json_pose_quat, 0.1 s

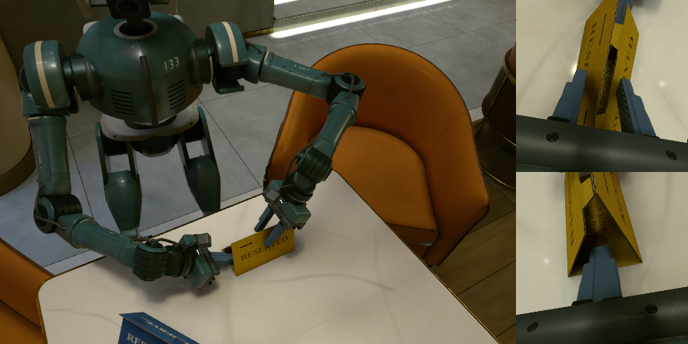R 482 102 766, -13 82 -55, 99 16 1, 0. L 474 185 821, 8 -49 -87, -99 -17 1, 34. Base. Camera 963 -33 1578, -65 25 -72, 32 95 5
{"right": {"position": [0.482, 0.102, 0.766], "rotation": [0.357, -0.567, -0.674, -0.311], "gripper": 0.000}, "left": {"position": [0.474, 0.185, 0.821], "rotation": [0.169, 0.740, -0.621, 0.197], "gripper": 0.034}, "base": [0.000, 0.000, 0.000]}

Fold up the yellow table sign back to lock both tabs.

{"right": {"position": [0.481, 0.101, 0.755], "rotation": [0.352, -0.573, -0.677, -0.300]}, "left": {"position": [0.475, 0.186, 0.818], "rotation": [0.170, 0.740, -0.621, 0.196]}}
